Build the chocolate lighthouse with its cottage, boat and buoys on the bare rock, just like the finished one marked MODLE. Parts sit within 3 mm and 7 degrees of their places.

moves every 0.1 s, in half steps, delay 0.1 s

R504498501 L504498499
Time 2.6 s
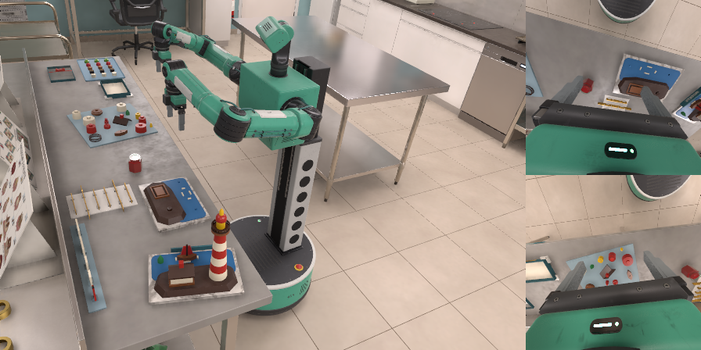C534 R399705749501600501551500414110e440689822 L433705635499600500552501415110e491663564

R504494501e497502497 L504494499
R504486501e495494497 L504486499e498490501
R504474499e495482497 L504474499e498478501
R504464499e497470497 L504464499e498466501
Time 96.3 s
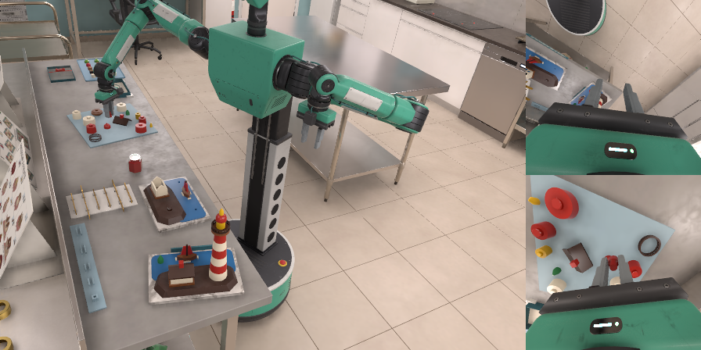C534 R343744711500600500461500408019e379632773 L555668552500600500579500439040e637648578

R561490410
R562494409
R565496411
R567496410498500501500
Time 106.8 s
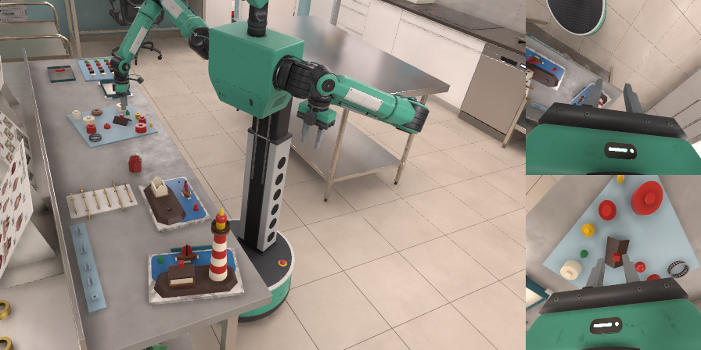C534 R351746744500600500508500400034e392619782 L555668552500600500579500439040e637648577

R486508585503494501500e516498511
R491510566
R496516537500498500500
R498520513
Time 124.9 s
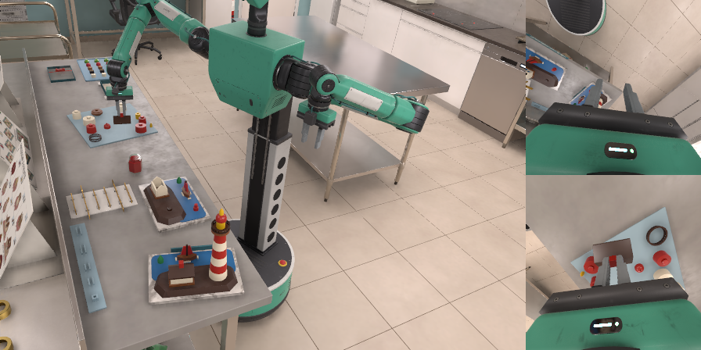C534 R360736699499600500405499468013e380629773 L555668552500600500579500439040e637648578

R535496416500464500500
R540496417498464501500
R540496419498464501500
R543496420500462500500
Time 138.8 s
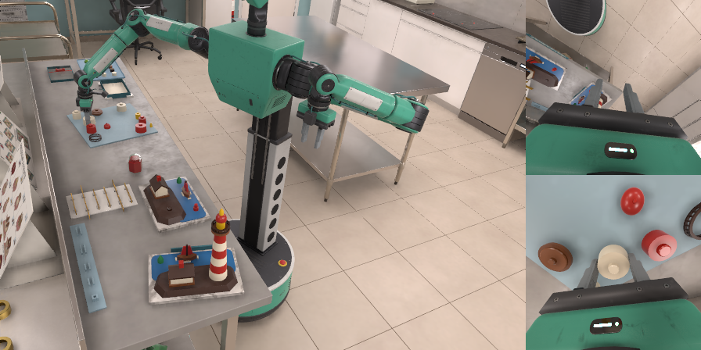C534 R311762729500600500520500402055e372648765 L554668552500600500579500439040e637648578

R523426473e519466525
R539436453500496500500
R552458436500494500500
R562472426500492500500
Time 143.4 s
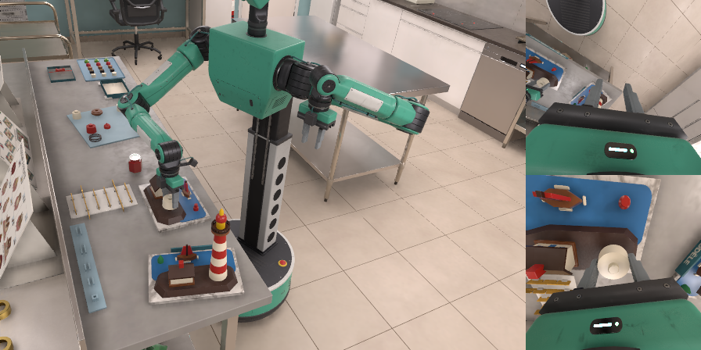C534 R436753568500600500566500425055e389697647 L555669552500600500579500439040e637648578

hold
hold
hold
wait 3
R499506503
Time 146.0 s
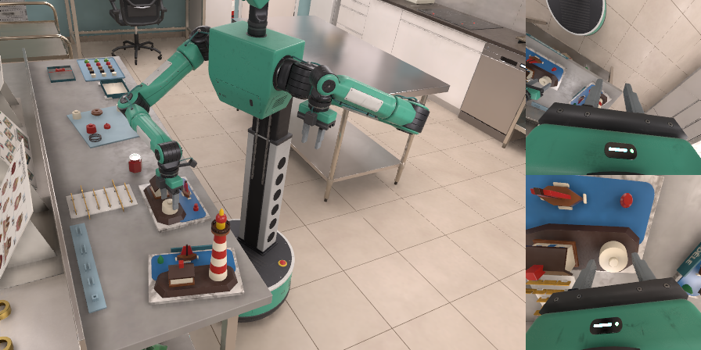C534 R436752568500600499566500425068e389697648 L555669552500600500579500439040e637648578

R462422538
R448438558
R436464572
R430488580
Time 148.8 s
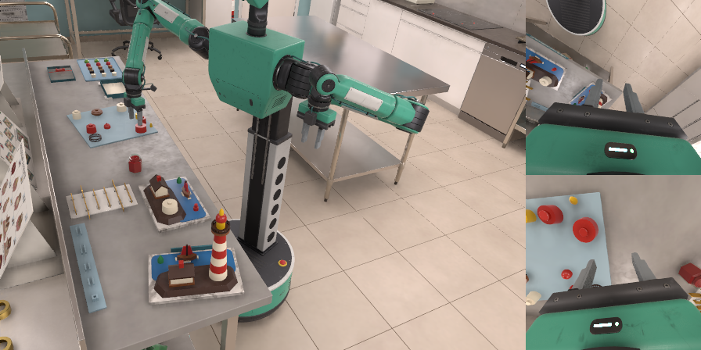C534 R374745706499600500567500426068e381631775 L555668552500600500579500439040e637648578

R500514582
R501514561
R501520534
R503524514
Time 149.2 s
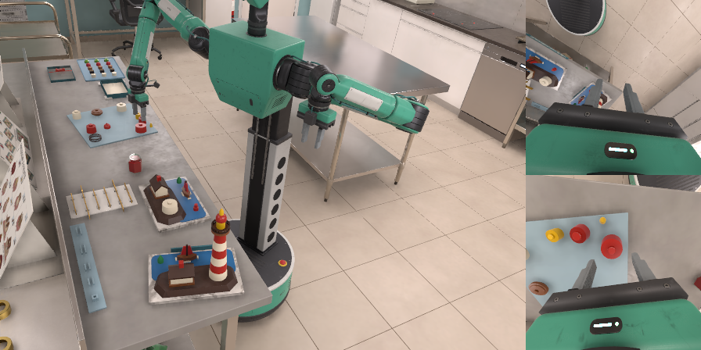C534 R374748722499600500567500426068e387621778 L555668552500600500579500439040e637648577

R501516504
hold
hold
hold
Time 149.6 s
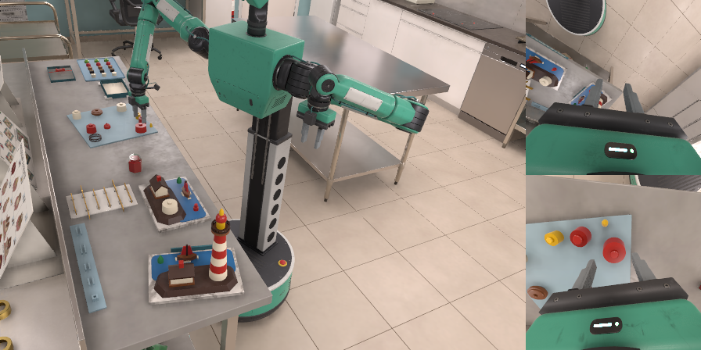C534 R374751723499600500567500426068e386623777 L555668552500600500579500439040e637648577

hold
hold
R502500499
hold
R503498501
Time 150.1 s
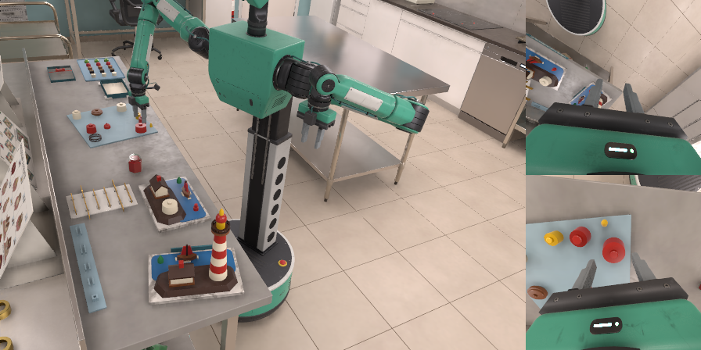C534 R374751723499600500567500426068e386623777 L555668552500600500579500439040e637648578

hold
hold
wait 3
R504518501
R506536500499500498500
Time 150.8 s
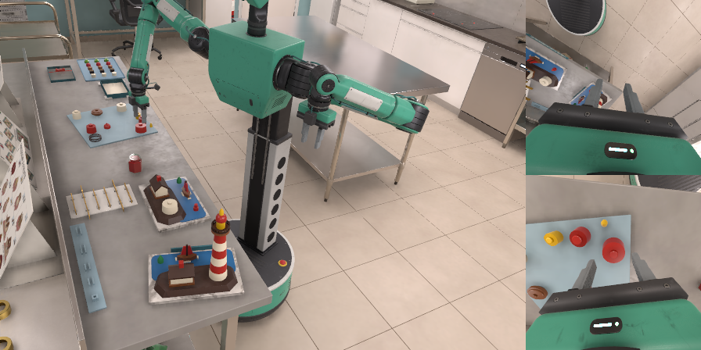C534 R374751723499600500567501426068e386623777 L555668552500600500579500439040e637648577

R504544501
R501544502
R503536501
R503524501
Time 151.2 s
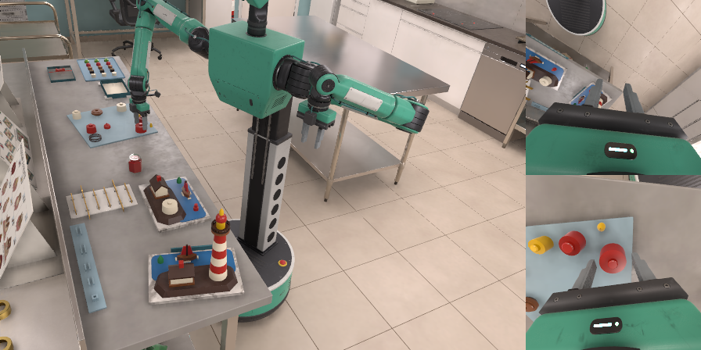C534 R374761722500600500567500426068e381630775 L555668552500600500579500439040e637648577

R503512503
hold
hold
R500498500500500500460
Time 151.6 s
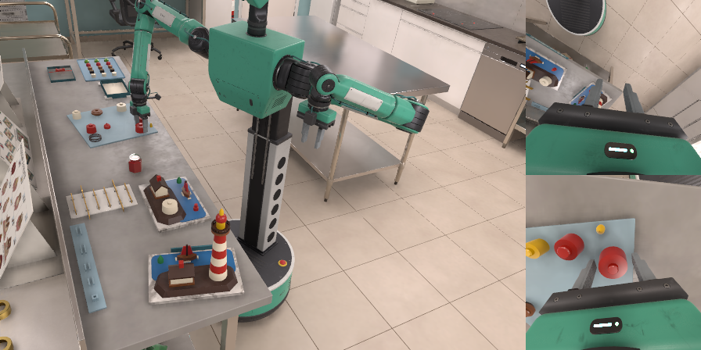C534 R375764723500600500567500426068e380632774 L555668552500600500579500439040e637648578

R500498500500500500460
R501498502500500500460
R501498502500500500490
R501498502500500500490
R503498501500500500490
hold
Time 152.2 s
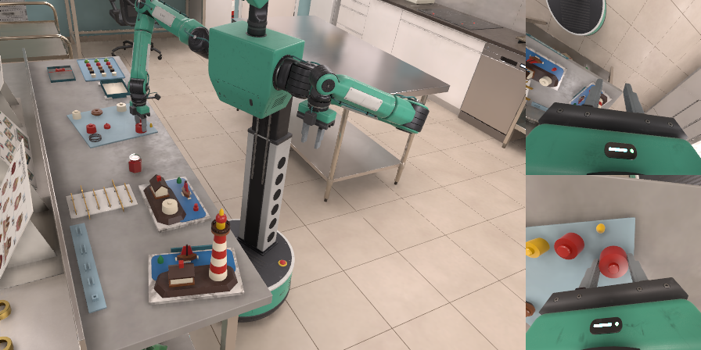C534 R375763723500600500567500426050e380632774 L555668552500600500579500439040e637648578

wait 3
R500476500
R500454494
R501442470
R501440445
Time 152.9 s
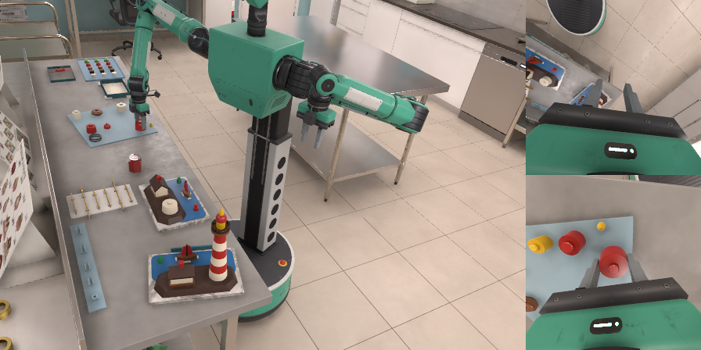C534 R374759722500600500567500426050e382629775 L555668552500600500579500439040e637648578

R500438426e501512504
R500440413
R504450404
R508464398
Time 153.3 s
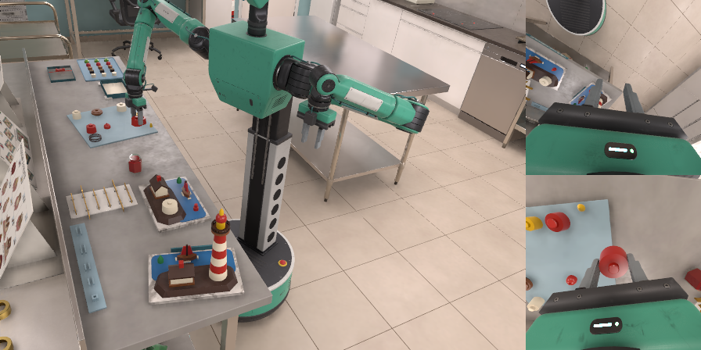C534 R374746706500600500567500426050e382630776 L555668552500600500579500439040e637648578

R510476393499500503500
R514486392
R519490392
R523490393
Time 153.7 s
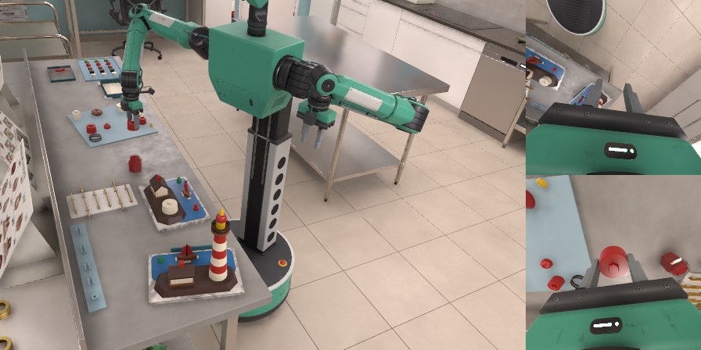C534 R376740683500600500567500426050e372646766 L555668552500600500579500439040e637648578

R528488394
R532488394
R536490395e468572393
R542490399
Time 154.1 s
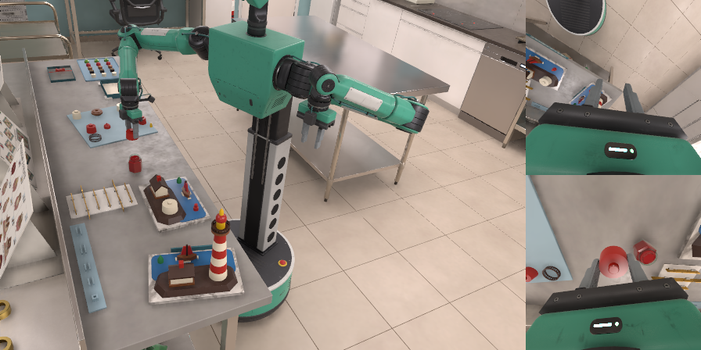C534 R382738659500600500567500426050e363665747 L555668552500600500579500439040e637648578

R545488401
R547490400
R545490401
R547490400
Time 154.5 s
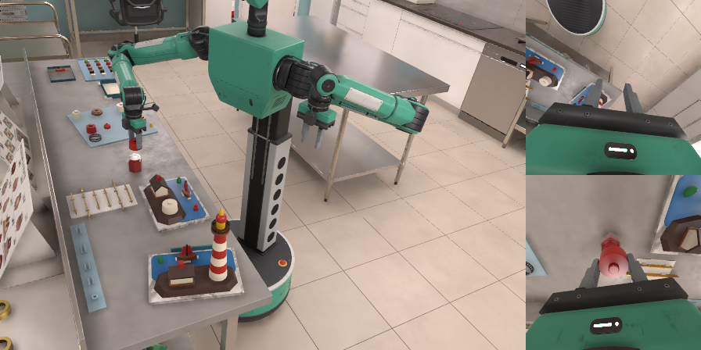C534 R391737636500600500567500426050e359678722 L555668552500600500579500439040e637648578

R548490399
R550490403
R555490406
R558492409
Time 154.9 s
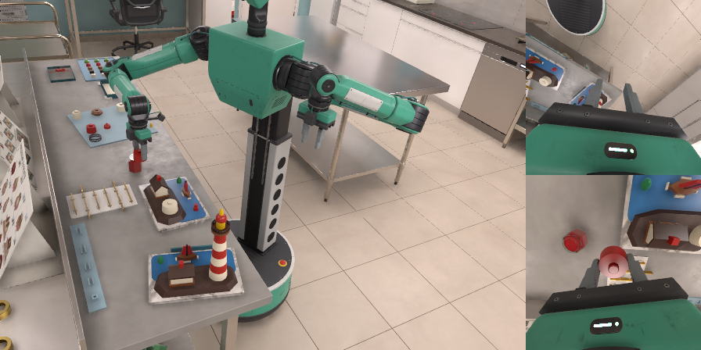C534 R401735613500600500567501426050e361686696 L555669552500600500579500439040e637648578

R561494412497500499500
R566496413
R567496416
R571498417
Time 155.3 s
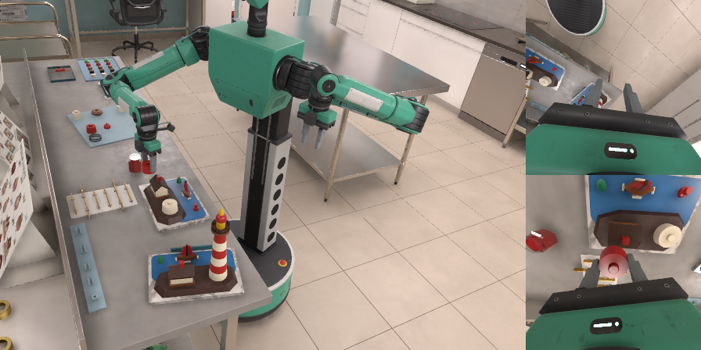C534 R414734593500600500567500426050e369689672 L555669552500600500579500439040e637648578

R572504419
R569514424
R558530440
R545542458e549524458
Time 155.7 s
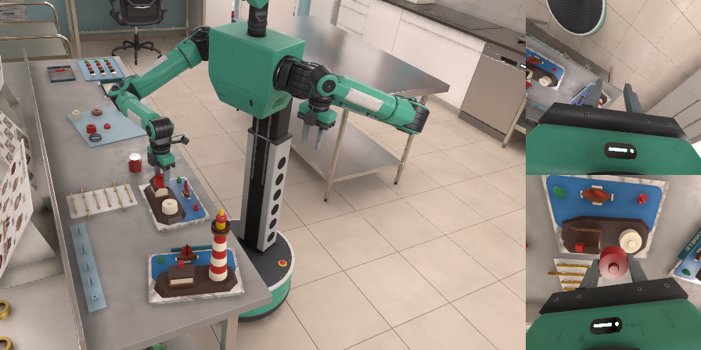C534 R430736574500600500567500426050e381690652 L555669552500600500579500439040e637648578

R525542479
R509534495
R499516503
R499504504
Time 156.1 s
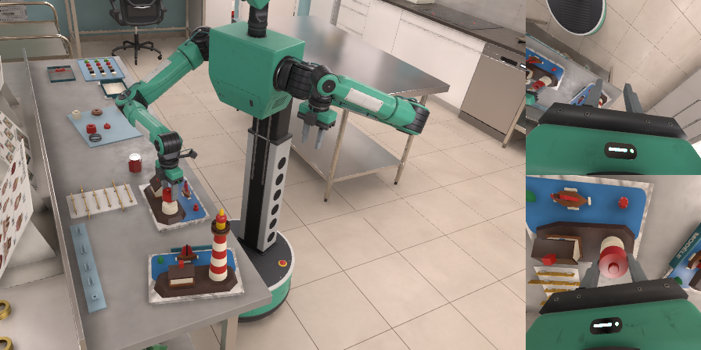C534 R436745568500600500567500426050e388694647 L555669552500600500579500439040e637649578

hold
hold
hold
hold
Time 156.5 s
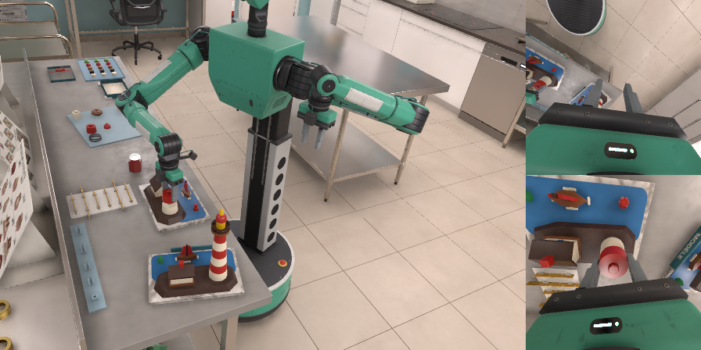C534 R436746568500600499567500426050e388695647 L555669552500600500579500439040e637649578

R497498503
hold
hold
R499496504
hold
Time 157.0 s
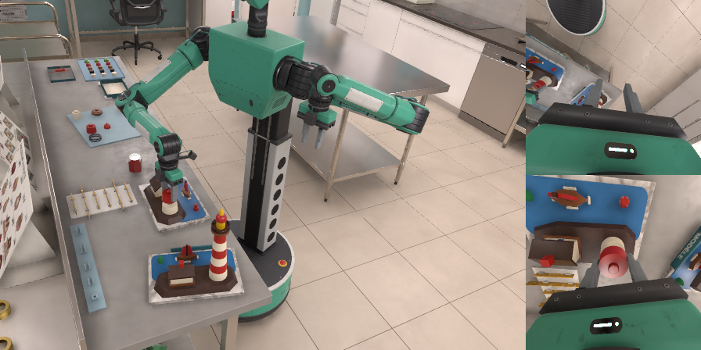C534 R436746568500600499567500426050e388695647 L555669552500600500579500439040e637649578

hold
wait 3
R501506504502500499500
R501514504
R501518504
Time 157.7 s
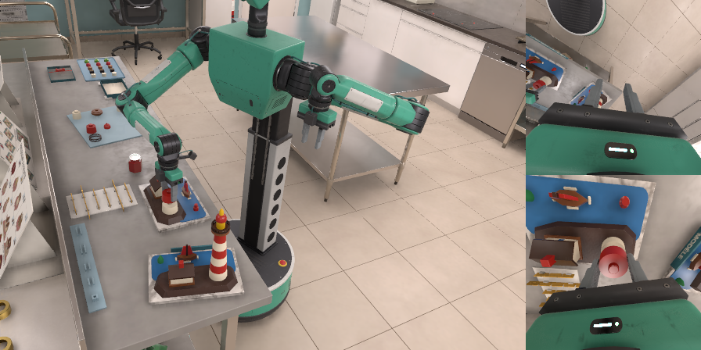C534 R436746568500600500567500426050e388695647 L555669552500600500579500439040e637649578

R499516503
R499514503
R501512502
hold
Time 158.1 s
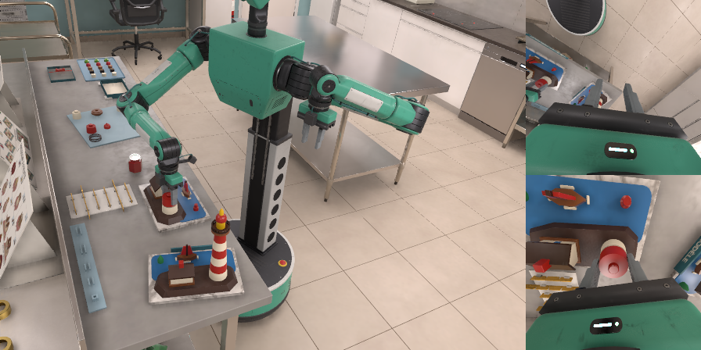C534 R436750568500600501567500426050e388696647 L555669552500600500579500439040e637649578

R501502504
hold
hold
R501502502499500498514
hold
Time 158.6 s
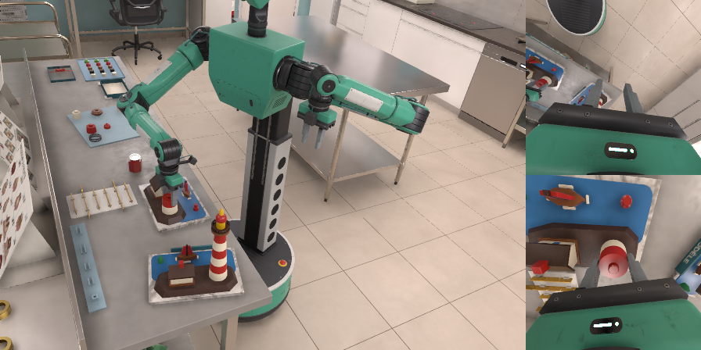C534 R436751568499600500567501426050e389696647 L555669552500600500579500439040e637649578

hold
R499500504
R499498504
hold
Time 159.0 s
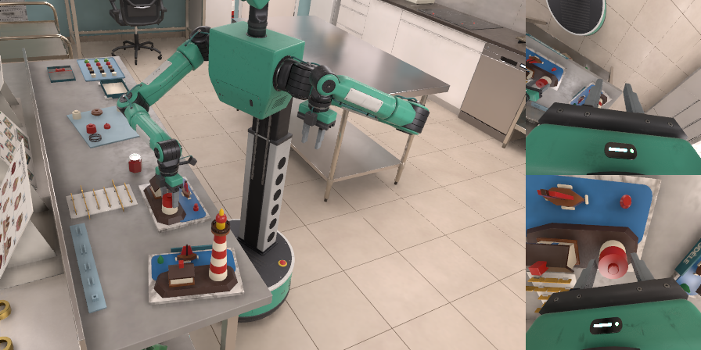C534 R436751568500600500567500426064e389696647 L555669552500600500579500439040e637649578

hold
hold
R499474503
R499450504
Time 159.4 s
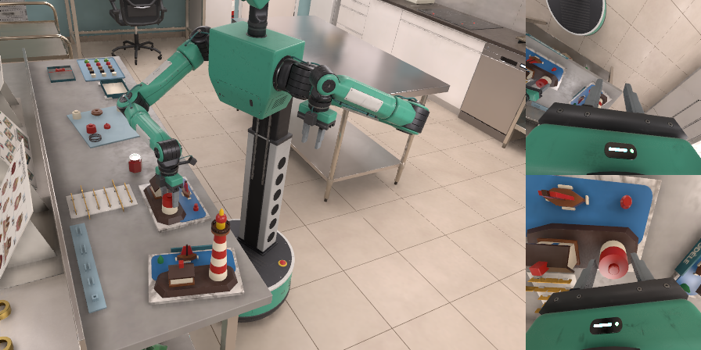C534 R436751568500600500567500426064e389697648 L555669552500600500579500439040e637649578

R494438508500502500500
R486440520
R470456542500506500500e470492529
R452476565500510500500e458502556
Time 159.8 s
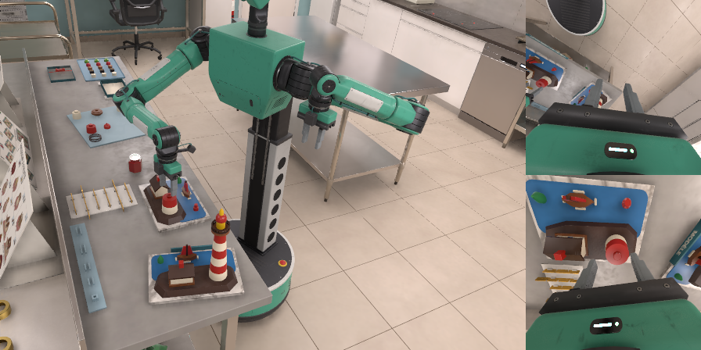C534 R434738571500600500566500425064e385692647 L555669552499600500579500439040e637649578

R441492583500510500500e450504576
R436496591500512500500e447502587
R434498594500512500500e450500595
R436500593502512499500
